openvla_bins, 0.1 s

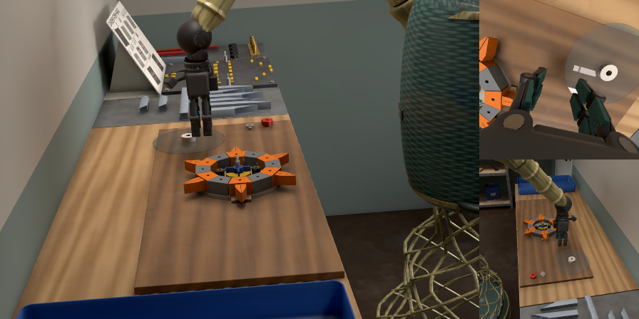R -97 -87 1927, 6 93 36, -3 -36 93, 56. Camera 704, -6 -93 -36

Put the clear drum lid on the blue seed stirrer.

120 126 147 128 128 128 127
